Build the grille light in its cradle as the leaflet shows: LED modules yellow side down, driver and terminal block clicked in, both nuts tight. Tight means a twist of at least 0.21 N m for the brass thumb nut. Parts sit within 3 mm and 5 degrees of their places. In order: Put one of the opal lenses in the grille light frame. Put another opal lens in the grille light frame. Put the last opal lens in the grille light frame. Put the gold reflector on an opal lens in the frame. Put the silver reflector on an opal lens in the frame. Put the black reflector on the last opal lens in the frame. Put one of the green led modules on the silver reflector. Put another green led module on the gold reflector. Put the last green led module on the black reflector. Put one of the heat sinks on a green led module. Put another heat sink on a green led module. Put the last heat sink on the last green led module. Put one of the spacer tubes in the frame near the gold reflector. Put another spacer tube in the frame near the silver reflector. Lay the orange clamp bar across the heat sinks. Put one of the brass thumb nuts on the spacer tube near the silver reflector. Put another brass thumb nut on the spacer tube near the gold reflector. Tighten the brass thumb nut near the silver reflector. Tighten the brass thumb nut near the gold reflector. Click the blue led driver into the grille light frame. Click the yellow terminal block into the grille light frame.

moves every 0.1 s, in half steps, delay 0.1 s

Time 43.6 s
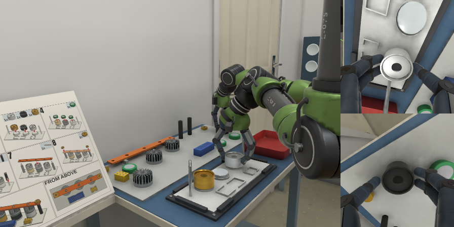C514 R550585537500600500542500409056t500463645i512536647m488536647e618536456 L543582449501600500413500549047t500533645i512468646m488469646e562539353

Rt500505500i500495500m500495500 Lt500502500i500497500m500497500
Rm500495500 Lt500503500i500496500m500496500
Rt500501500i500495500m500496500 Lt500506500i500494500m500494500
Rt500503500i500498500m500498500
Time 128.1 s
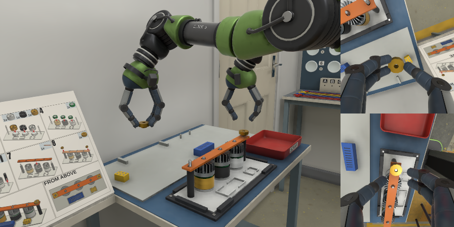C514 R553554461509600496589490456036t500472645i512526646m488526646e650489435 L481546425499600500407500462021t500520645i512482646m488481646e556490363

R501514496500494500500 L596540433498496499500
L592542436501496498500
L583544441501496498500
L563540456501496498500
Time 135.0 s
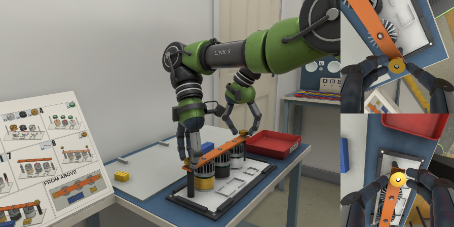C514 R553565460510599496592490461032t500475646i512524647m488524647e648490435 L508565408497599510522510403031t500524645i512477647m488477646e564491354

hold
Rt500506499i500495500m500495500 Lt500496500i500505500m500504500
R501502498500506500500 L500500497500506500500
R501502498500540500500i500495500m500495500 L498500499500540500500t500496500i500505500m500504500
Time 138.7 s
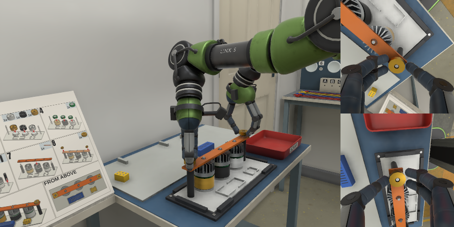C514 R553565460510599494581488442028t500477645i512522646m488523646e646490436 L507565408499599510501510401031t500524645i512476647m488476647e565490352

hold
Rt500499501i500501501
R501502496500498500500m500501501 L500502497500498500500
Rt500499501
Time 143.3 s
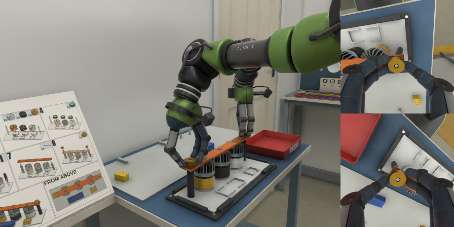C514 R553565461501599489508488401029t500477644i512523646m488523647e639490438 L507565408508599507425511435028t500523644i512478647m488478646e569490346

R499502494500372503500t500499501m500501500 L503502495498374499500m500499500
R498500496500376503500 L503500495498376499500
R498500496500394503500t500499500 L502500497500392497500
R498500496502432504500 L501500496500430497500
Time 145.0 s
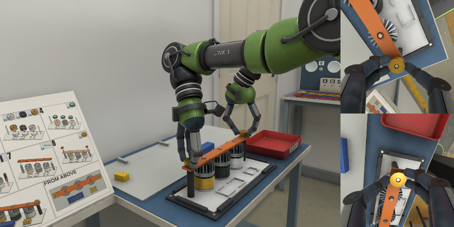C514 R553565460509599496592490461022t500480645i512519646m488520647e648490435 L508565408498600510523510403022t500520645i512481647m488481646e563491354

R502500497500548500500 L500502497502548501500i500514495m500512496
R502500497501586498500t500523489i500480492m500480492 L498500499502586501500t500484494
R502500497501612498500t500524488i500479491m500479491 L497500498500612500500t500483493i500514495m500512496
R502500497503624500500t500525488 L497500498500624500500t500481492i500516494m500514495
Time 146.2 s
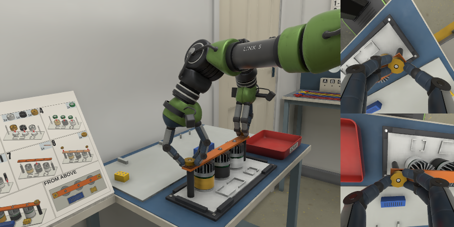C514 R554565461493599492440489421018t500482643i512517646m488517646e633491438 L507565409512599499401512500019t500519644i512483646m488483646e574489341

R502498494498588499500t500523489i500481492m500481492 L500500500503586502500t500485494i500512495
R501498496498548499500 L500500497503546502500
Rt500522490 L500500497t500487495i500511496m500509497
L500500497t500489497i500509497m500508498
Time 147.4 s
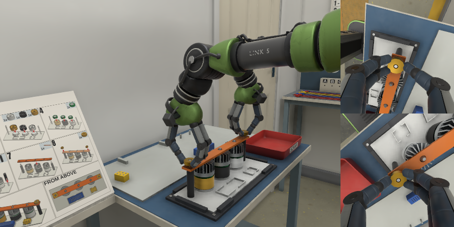C514 R554565460490599496406489467018t500482644i512517646m488517646e628490439 L507565409508599494417510555020t500518645i512482647m488481646e577488339

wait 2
R500496497500498500500t500514495i500489496m500489496 L501500496501498498500t500495499i500505499m500504499
R500496497500490500500t500502499i500498499m500498499 L501500496501490498500t500499500i500501500m500501500
R500496497502456501500t500499500i500501500m500501500 L501502496500458500500t500501500i500499500m500499500
R500498497502420501500t500498500i500502500m500502500 L501502496500420500500t500502500i500497500m500497500
R498498499502390501500i500502500m500502500 L500502493500392500500t500503500i500496500m500496500
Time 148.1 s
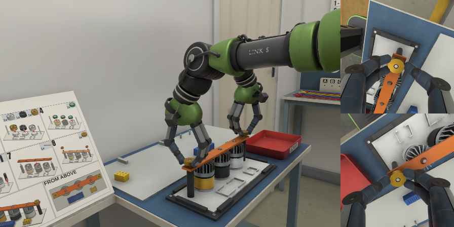C514 R553565461490599495412489454022t500479644i512519646m488519646e628490439 L507565409510599495410511542023t500520645i512481647m488480646e577488340

R501500498501378498500m500502500 L500502493500378500500m500497500
R498500499501372498500t500500499 L499502494499372502500t500502500m500499500
R500502497501370498500t500501499 L500502497499370502500t500501499
R500502497502370501500 L501500496499370502500i500499500
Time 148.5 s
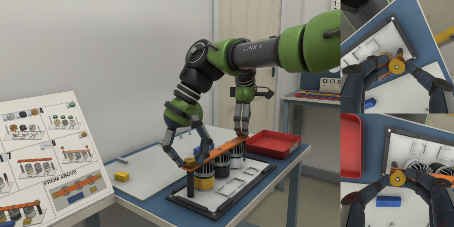C514 R553564461497599489467489406025t500478644i512521646m488521646e634491438 L507565408510599504405511471029t500523645i512477647m488477646e573489342

R500502497502370501500 L501500496498372499500t500501500m500499500
R501502496500372503500 L502502494498372499500
R499500494500372503500 L502502497498372499500
R499500494500374503500 L502502497498374499500
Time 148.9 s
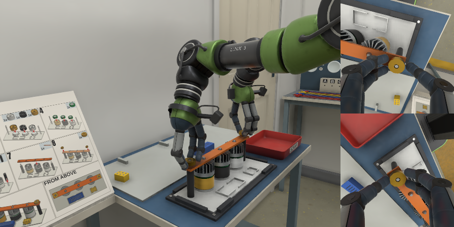C514 R553565461506599490544488411025t500478644i512521646m488521646e642490437 L507565408505599510454511412031t500524645i512476647m488477646e568490348

R499500494500378503500 L502500497498378499500
R498500496500406503500 L503500495498406499500
R498500496500446503500 L501500496498448499500
L501502496501480498500
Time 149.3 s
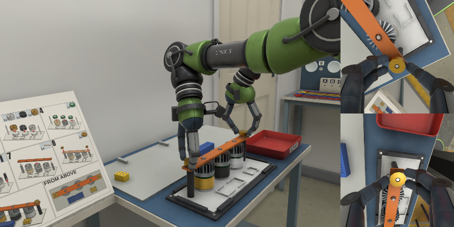C514 R553564460510599495590489457025t500478644i512521646m488521646e647490436 L508565408498600510519510402031t500525645i512476647m488477646e564491353

Rt500501500
hold
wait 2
R501502496i500499499
R501504496 L501502498
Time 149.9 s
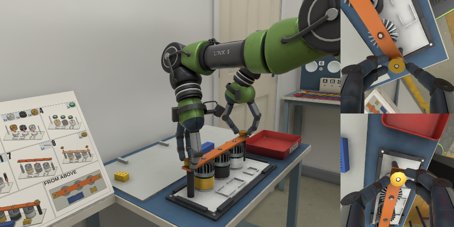C514 R553564460509599495592490462025t500479643i512521646m488521646e648490435 L507565408498599510523510403031t500525645i512476647m488477646e563491354

hold
R501504496
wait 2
Rt500497502i500502501 Li500502499m500501500
Lt500496500i500506499m500505500
Rt500508498i500494499m500492498 L501502496i500506500
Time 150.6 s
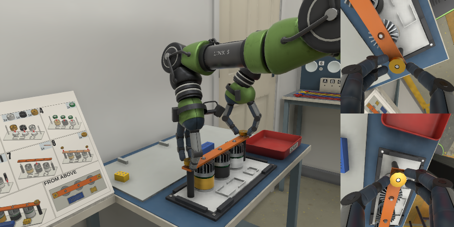C514 R553565460509599495592490462025t500479644i512521645m488521646e648490435 L508565408498599510523510403031t500525645i512477647m488477646e563491354

R501502496t500519492i500485495m500485495 Lt500495500m500505500
Rt500528486i500477491m500478491 Lt500497499i500501499m500502499
Rt500525488 Lt500488496i500508497m500509497
Rt500525488i500479492m500478491 Lt500479491i500515494m500515494
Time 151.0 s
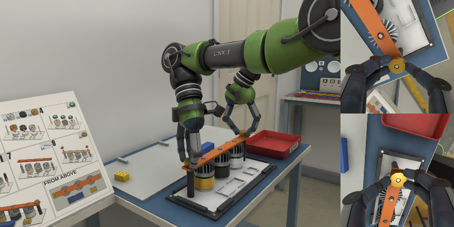C514 R553565460509599495592490462019t500482643i512518645m488517645e648490435 L508565408498599510523510403023t500521645i512481647m488481647e563491354

R502500497501526498500t500525488 L500502497500526500500t500478490i500516494m500517494
R502500497501564498500t500526487i500479491 L500502497500564500500t500477489i500518493m500518493
R504500498501600498500i500478490m500477490 L498500499500598500500t500479491
R504500498502620501500i500478491 L498500499500618500500i500517494
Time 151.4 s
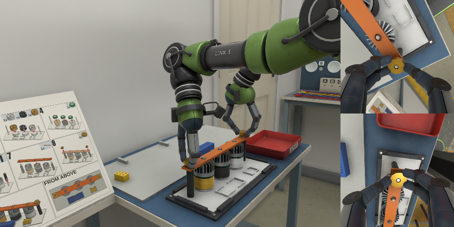C514 R553565460510599494585489448018t500482643i512517645m488517645e647490436 L507565408500599510508510401019t500518644i512483646m488482646e564491353

R504500498502628501500 L498500499502628501500m500517494
R502500497503630500500 L498500499502630501500
R502500497501632498500 L498500499502630501500t500480492i500516494m500516494
R503500495501632498500 L500500500502630501500
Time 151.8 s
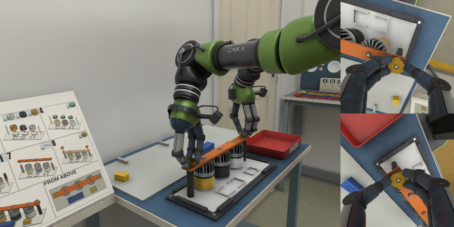C514 R553565461503599489527489404018t500482643i512517645m488516645e642490437 L507565408507599508439511421019t500519644i512483646m488483646e568490348

R503500495501632498500 L500500500502632501500t500482492i500514494m500515494
R503500495501632498500 L500500500502632501500t500482493i500514495m500514495
R502498494501630498500 L502500501502628501500t500483493i500513495m500513495
R502498494500626497500 L502500501503624502500
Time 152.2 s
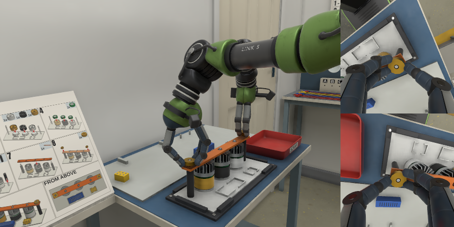C514 R554565461494599491450489414018t500482643i512517645m488516645e634491438 L507565409512599500401512489019t500519644i512483646m488483646e573489342

R502500494498610499500 L500500500503608502500
R501498496498570499500 L500500500503570502500
L498500499503534502500
R501500496498510499500 L500500497
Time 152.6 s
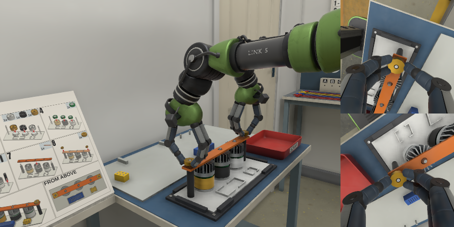C514 R554565460490599497408489463018t500482643i512517645m488517645e628490439 L507565409509599493415511551019t500519644i512483646m488483646e577488340

L500500497
hold
hold
R500498497500498500500t500518493i500485494m500485494 L500500497501498498500t500489496i500509497m500509497
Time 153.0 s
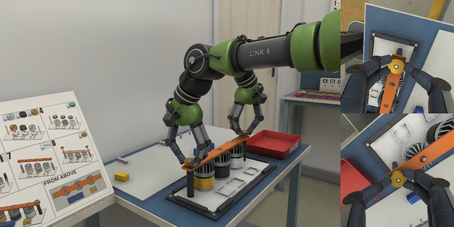C514 R554565460490599496406489467018t500482643i512517645m488517645e628490439 L507565409508599494417510555019t500519644i512483646m488482646e577488340

R500498497500490500500t500504499i500496499m500496499 L500500497501488498500t500497499i500502499m500502499
R500500497500456500500t500499500i500501500m500501500 L501500496500456500500t500501500i500499500m500499500
R500500497502420501500t500498500i500502500m500502500 L501500496500420500500t500503500i500498500m500498500
R498500499502390501500i500502500m500502500 L502502494500392500500t500503500i500497500m500497500
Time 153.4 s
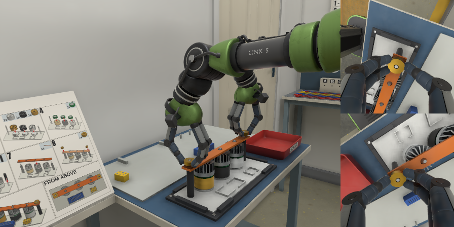C514 R554565460491599494412489454022t500480644i512519646m488518646e628490439 L507565409510599495410511542022t500521645i512482646m488481646e577488340

R498500499502376501500 L499502494500378500500
R498500499501372498500t500501499 L499502494499372502500
R500502497503370500500 L499502494499370502500
R498502496502370501500 L502502494497370500500i500499500
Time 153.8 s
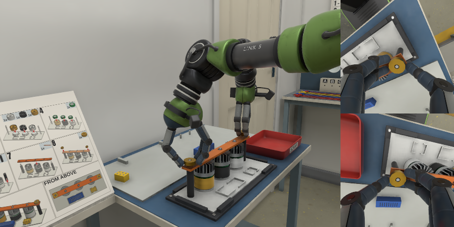C514 R553565461497599489467489406024t500479643i512521646m488519646e634491438 L507565409510599504405511471028t500523645i512479646m488478646e573489342

R501502496502370501500 L501500496498372499500i500498500m500499500
R499500494502372501500 L502502494498372499500t500501500i500498500
R498500496500372503500 L503502495498372499500t500501501i500498500m500499500
R499500494500374503500t500502500 L503502495498374499500m500499500
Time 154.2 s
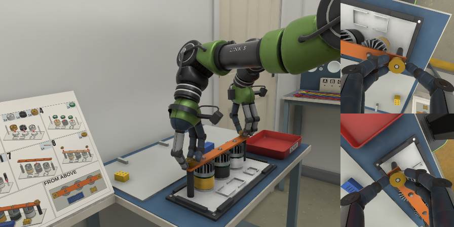C514 R553565460506599490544489411025t500478643i512521646m488519646e642490437 L507565408505599510454511412029t500524645i512477646m488477646e567490348

R499500494500378503500 L503500495498378499500
R498500496500406503500 L503500495498406499500
R498500496500446503500t500502499 L501502496498448499500t500501500
Rt500502499 L501502496
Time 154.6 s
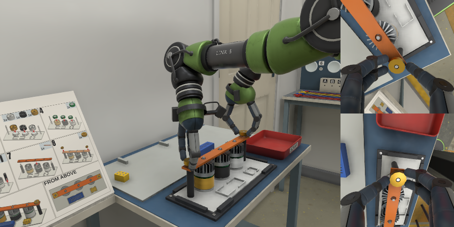C514 R553565460510599495590489457024t500479643i512521646m488520646e647490436 L508565408498599510519510402031t500524646i512477646m488477646e564491353

Rt500502499
hold
Rt500499501i500501501m500502501 Lt500499500
Rt500508499i500491498m500492498 Lt500495500i500505500m500505500
R502502497t500519493i500482494m500482494
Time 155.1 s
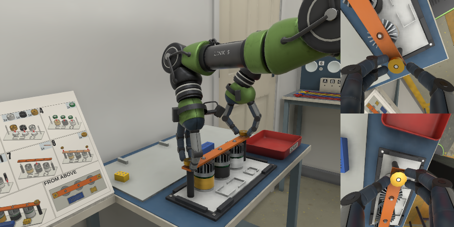C514 R553565460509599496592490462025t500479643i512521646m488520646e648490435 L508565408498600510523510403031t500525646i512477646m488477646e563491354

Rt500527486i500476489m500476489 Lt500495500
Ri500477490m500478490 Lt500496498i500502499m500502499
Rt500527486i500476490m500477490 Lt500486494i500510496m500511496
L501502498t500477489i500517493m500518493
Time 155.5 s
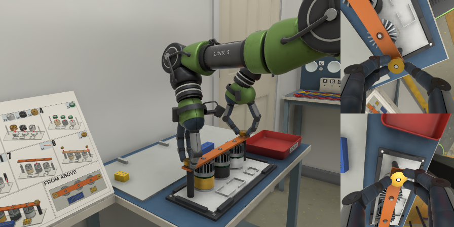C514 R553565460509599496592490462019t500482643i512519646m488517645e648490435 L508565408498600510523510403023t500520645i512481646m488480646e563491354

R502502497501526498500 L500502497500524500500t500476488i500519492m500520492
R504502498501566498500 L498500499502562501500t500475487i500520492m500521491
R504502498500600500500 L498500499503598500500m500522491
R504502498500620500500 L498500499502618501500t500474487i500520492
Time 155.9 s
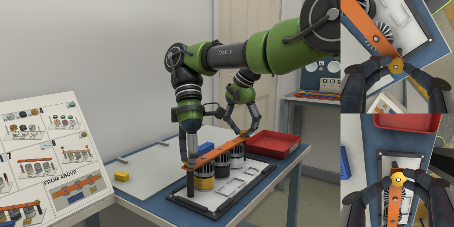C514 R553565460509599494581489442018t500482643i512518646m488517645e647490436 L507565408500599510501510401019t500518644i512483645m488482646e564491353

R504502498500628500500 L498500499500628500500m500522491
R504502498501632498500 L498500499500630500500
R505502496501632498500 L497500500500632500500
R503500495501632498500 L500500500502632501500
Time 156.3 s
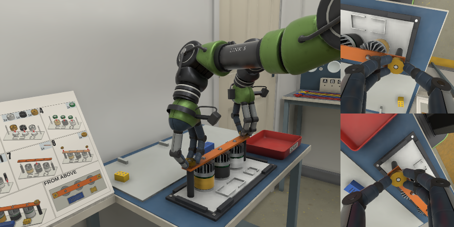C514 R553565461501599489518488402018t500482643i512518646m488517645e642490437 L507565408508599507432511428018t500518644i512483645m488482646e568490348

R505500493501632498500 L500500500502632501500
R505500493501632498500 L502500501503630502500
R503500492501630498500 L503500500503628502500t500475488m500521491
R503500492500628497500 L503500500503624502500
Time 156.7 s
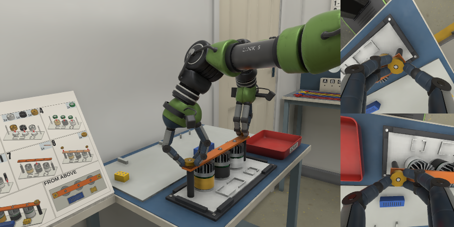C514 R554565461493599491442489419018t500482643i512518646m488517645e634491438 L507565409512599499401512499018t500518644i512483645m488482646e573489342

R501500491500612497500 L502500501503610502500
R502500494500572497500 L500500500503570502500
R499500494500534497500 L500498500503534500500
L500498497503510500500
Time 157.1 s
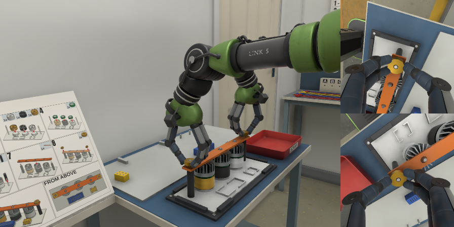C514 R554565461490599497407489465018t500482643i512518646m488517645e628490439 L507565409509599494416511553018t500518644i512483645m488482646e577488340

R499500494
L500500497t500476489i500519492m500520492
hold
Rt500518493i500483494m500485495 Lt500484494i500513495m500514495
R499500494500498500500t500504499i500496499m500496499 L500500497500498500500t500496499i500503499m500504499
R499500494500484500500t500499500i500501500m500501500 L500500497500484500500t500501500i500499500m500499500
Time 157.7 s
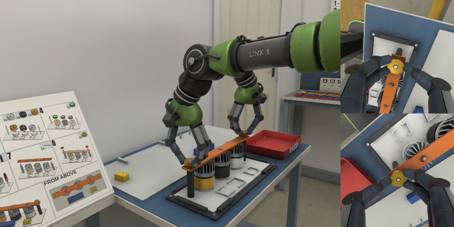C514 R554565461490599497406490467019t500482643i512519646m488517645e628490439 L507565409509599494417510555019t500518644i512483645m488482646e577488340

R498502496500448500500t500498500i500502500m500502500 L501500496500448500500t500502500i500498500m500498500
R500502497500412500500 L501500496500412500500t500502500i500498500
R498502499500386500500 L502502494500388500500
R498500499500376500500t500501499 L499502494500378500500
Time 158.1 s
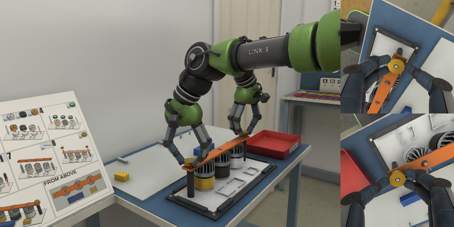C514 R553565460492599494418490444024t500478643i512520646m488519646e629490439 L507565409511599497406511532024t500521644i512480646m488479646e576488340

R498500499502372501500t500502499 L500502493499372502500t500500499
R500500497502370501500 L499502494499370502500
R500500497502370501500 L502502494497370500500t500499499
R498500496502370501500 L501500496498372499500
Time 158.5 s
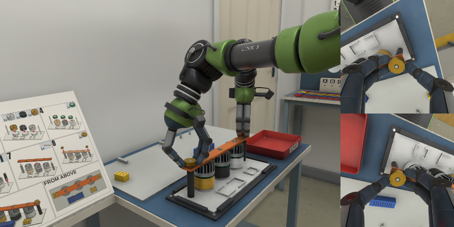C514 R553565461498599489480489403024t500479643i512521646m488519646e636491438 L507565408510599505410511458025t500522644i512479646m488479646e571489344

R499502494502372501500 L502502497498372499500
R499502494500372503500t500502500 L503502495498372499500t500499500
R499500494500376503500 L503502495498376499500
R499500494500382503500t500503499m500499499 L503500495498382499500
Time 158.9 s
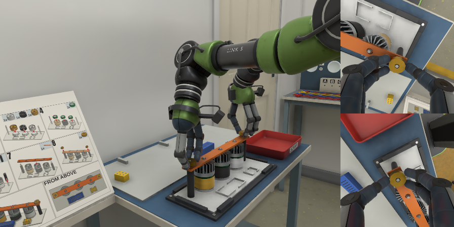C514 R553565460507599491556489418024t500479643i512521646m488520646e644490437 L507565408503599510467511406026t500522644i512479646m488479646e566490350

R498500496500414503500 L503500495498414499500
R498502496500454503500 L502500497498454499500t500498500
hold
L500502497t500498500
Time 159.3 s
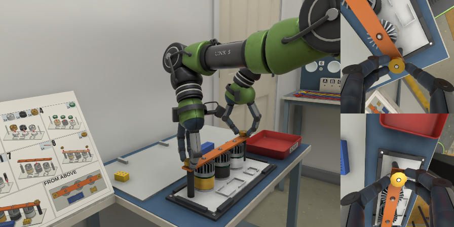C514 R552565460510599496591490460023t500480642i512521646m488520645e648490435 L508565408498599510522510403025t500522644i512479646m488479646e563491354

Rm500498500
Rt500497502i500499500m500500501 Lt500503502i500501501m500501501
Rt500505500i500492498m500494499 Lt500499501i500501500m500502500
R502502497t500510497i500489496m500490497 Lt500487496i500510497m500511497
Rt500512496i500488496 Lt500474488i500520492m500521492
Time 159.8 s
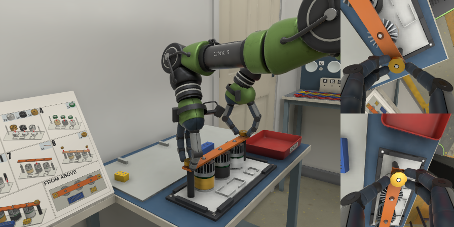C514 R553565460509599496592490461024t500479643i512521646m488519646e648490435 L508565408498600510523510403026t500522645i512480646m488480647e563491354

R501502496500502500500t500514495i500487496m500488496 L501502498502502501500t500470484i500524490m500525489
R502502497498532499500t500517493i500484495m500486495 L500502497502532501500t500473486i500522491m500523490
R502500497500572497500 L498502499502572501500
R504500498501604498500t500519493i500483494m500485495 L498500499500604500500t500474488
